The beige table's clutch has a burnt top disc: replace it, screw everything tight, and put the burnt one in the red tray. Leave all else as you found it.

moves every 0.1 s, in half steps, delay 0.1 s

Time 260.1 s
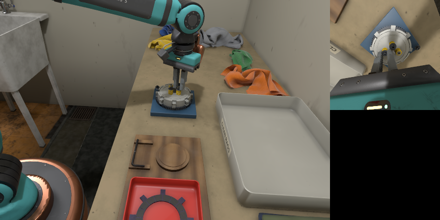C537 R515593407500600500411500546014

R498498501500362500500
R498498500500362500500
R498496500500362500500
R498496499500364500500
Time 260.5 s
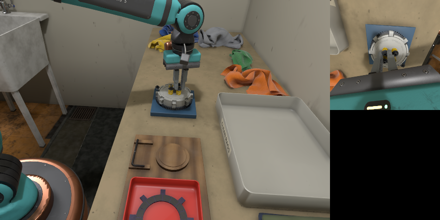C537 R515593408500600500406500467014

R498496499500374500500
R499498499499438501500
R499498498498520501486
R499498498500590500500
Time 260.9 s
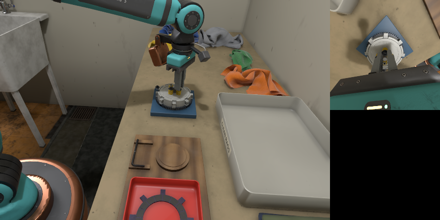C537 R515593407500600500449500414013

R497498499500624500500
R497498500500636500500
R497498500500640500500
R498498499500640500500
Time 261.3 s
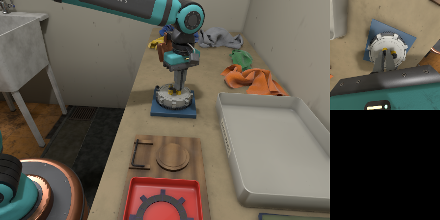C537 R515593407500600500410500457008

R498498500500638500500
R498498500500638500500
R498498500500638498500
R500498500499638498500
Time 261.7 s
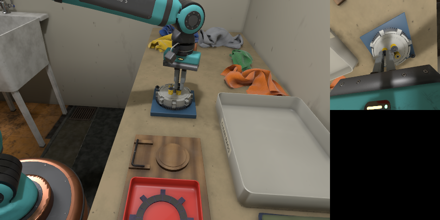C537 R515593407499600500411499546008

R500498500499638498500
R500498500500638500500
R500498500500640500500
R500498500500640500500
